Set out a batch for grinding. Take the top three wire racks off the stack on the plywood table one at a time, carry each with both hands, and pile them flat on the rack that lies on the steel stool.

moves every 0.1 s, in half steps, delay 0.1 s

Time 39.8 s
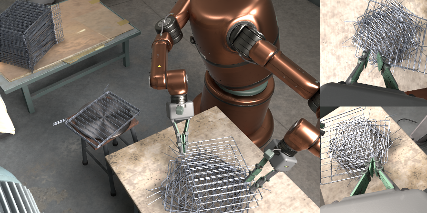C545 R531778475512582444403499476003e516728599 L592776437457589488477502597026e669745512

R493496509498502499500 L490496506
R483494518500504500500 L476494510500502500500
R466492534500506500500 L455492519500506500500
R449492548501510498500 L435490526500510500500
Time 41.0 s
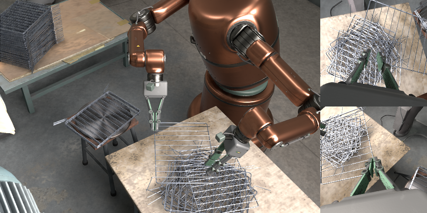C545 R501775503501582442400499497003e486735624 L552774453456590497497502600027e655743496

R411498596502520499500 L375496563500522500500
R413498596501520498500 L378496566500520500500
R417498597501520498500 L379496568500520500500
R418498596502520499500e463512589 L381498569500520500500
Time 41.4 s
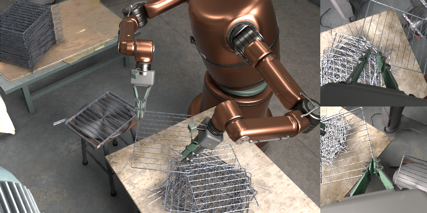C545 R486775519495582443400500509003e476737640 L531774464456590503509501600027e642740486

R421498599502520501500 L381496571501520502500
R421498599502520501500 L382498573501522502500
R425500600501520498500 L383498578501522502500
R427500600501518498500 L387500579499520502500
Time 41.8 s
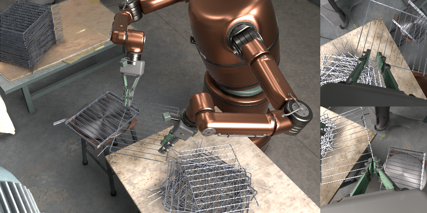C545 R472776536488582444402500521003e470739656 L510774476457590508520501598027e626734478

R432504597501518498500 L391504578499520502500
R437506593502518501500 L398506576499518502500
R444508584502516501500 L408508570501518502500
R450510577502516501500 L418510565501516502500
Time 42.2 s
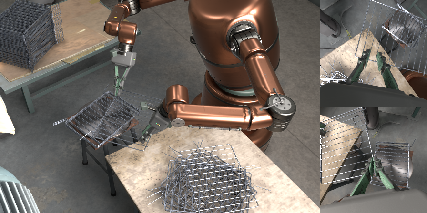C545 R460777553483582446405501531003e467740672 L492775489459590513531501595027e607723472

R453512574501514498500 L423514562501514502500e412538496
R451520580501516498500 L417520566502516501500e398576503
R446528589502516499500 L408528576502518501500e385594512
R444538597502518499500 L402538583500520500500
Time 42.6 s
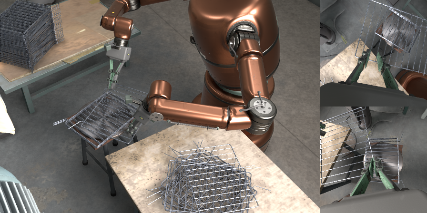C545 R452780566478582448408501540003e467741684 L478778499460590517539500592027e592726471

R446546597500518500500 L401544587499520502500
R452556592500520500500 L406556584499520502500
R457570588500520500500 L410568579501520502500
R465580575501518498500 L419582569502518501500
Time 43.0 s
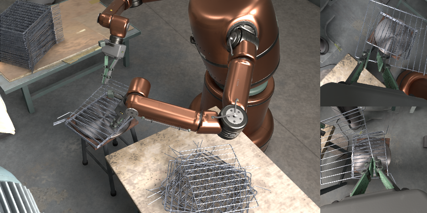C545 R443788583473583451413501550003e469744699 L461787513463591521550500587027e570740476

R474586565501518498500 L430588559501518502500
R485584548501514498500 L446586545501516502500
R493578533500512500500 L460578531501514502500
R499558518500510500500 L474560518501510502500
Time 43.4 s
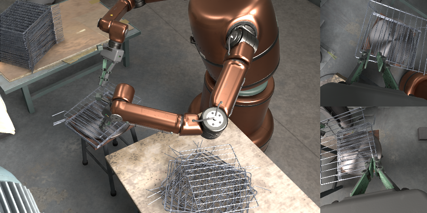C545 R438803594469583454419502558003e473750709 L449801523466591525559500581027e556750483

R502542509 L485544510
R503526503502504501500 L492528506499504502500
R504516501500502500500 L497516503
L499508502
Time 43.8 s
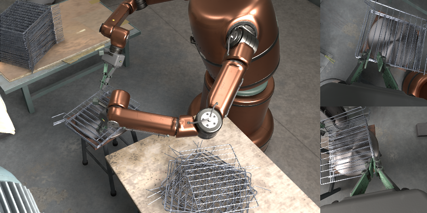C545 R438810596467583456421501562003e476754711 L446809524467590527562500578026e552755487

hold
R501498496500500500500
hold
hold
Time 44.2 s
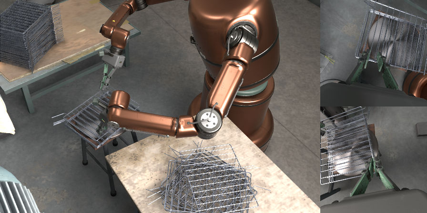C545 R438811596466583456422501562003e476755711 L446810525466590527562500578026e552755487

R503502497 L502506501502500501500
R503510497 L502514499
R505520495 L504524499
R505524495502500501500 L504530499502500501500
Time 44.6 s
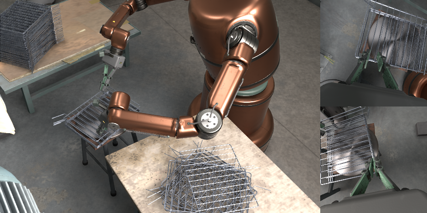C545 R438812596466583456422501562003e476755711 L446811524466590527562500578026e553756487

R503522497 L504526499
R503518497 L502522501
R501514498 L502516501
R502512499500500500510 L499512502500500500510
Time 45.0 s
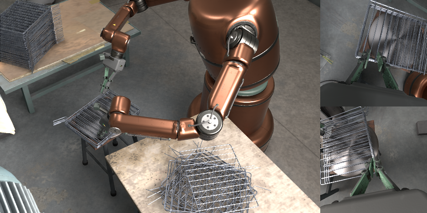C545 R438816595466584457422500562003e477757710 L446816524466590528562499578026e554758488

R501506498500500500509 L499508502
hold
hold
hold
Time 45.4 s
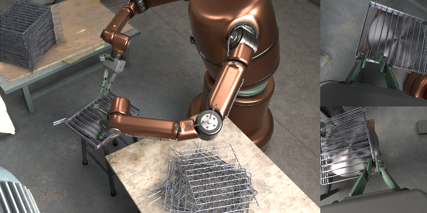C545 R438818595466584457422500562015e477758709 L446817524466590528562499578037e553759488

hold
hold
hold
L502498499
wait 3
R500490500 L500490500
R501478502 L500478500
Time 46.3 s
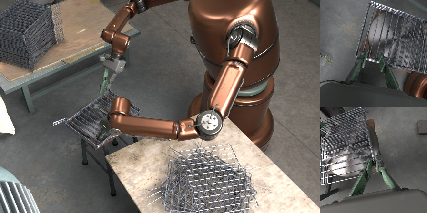C545 R438818595466584457422500562015e477758709 L447817524466590528562499578037e554759488

R505460505 L503460497
R509444511500500500540 L508442494500500500523
R519428522500500500540 L519426484
R526416534500500500540 L527412478
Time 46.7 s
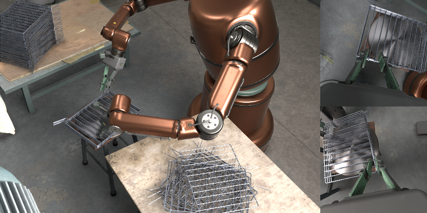C545 R439812596466584457422500562016e476755710 L447812524466590528562499578038e554756487

R534410543500500500540e497448547 L535406472e526458472
R535412545e501446550 L537404471e528458474
R534424543e502450544 L535416472
R529436537 L529430477
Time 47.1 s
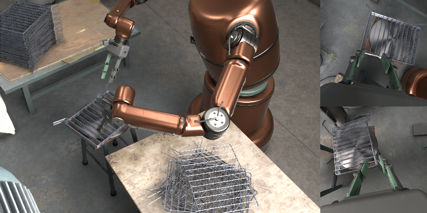C545 R444798602466583457422500562046e476747717 L452796520466590528562499578060e558749482

R522452527 L521448483
R516468519 L516466488
R508482510 L508480492
L502490499
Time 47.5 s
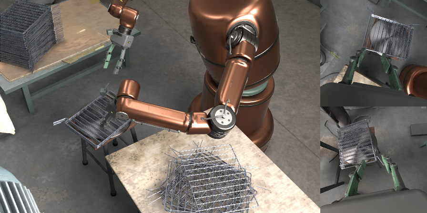C545 R448789608466584457422500562061e476742723 L456786516466590528562499578060e562744479

hold
hold
hold
hold
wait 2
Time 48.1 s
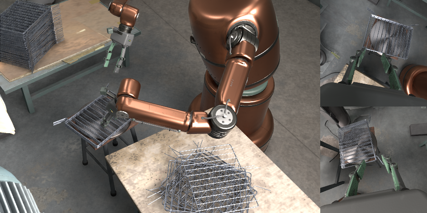C545 R448788608466584457422500562061e476741723 L456785516466590528562499578060e562743479

R502500499
hold
hold
R500498500
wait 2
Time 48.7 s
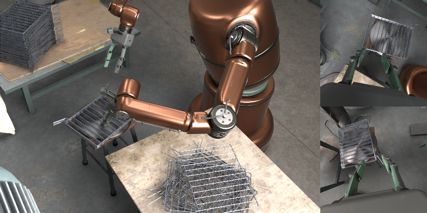C545 R449788608466584457422500562061e476741723 L456785516466590528562499578060e562743479

hold
hold
hold
hold
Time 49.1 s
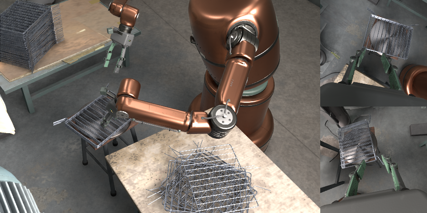C545 R449788608466584457422500562061e476741723 L456785516466590528562499578060e562743479

hold
hold
hold
hold
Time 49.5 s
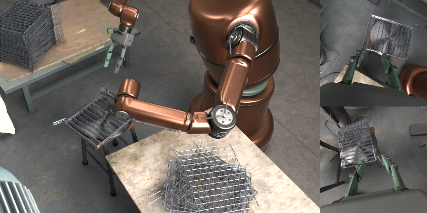C545 R449788608466584457422500562061e476741723 L456785516466590528562499578060e562743479

done
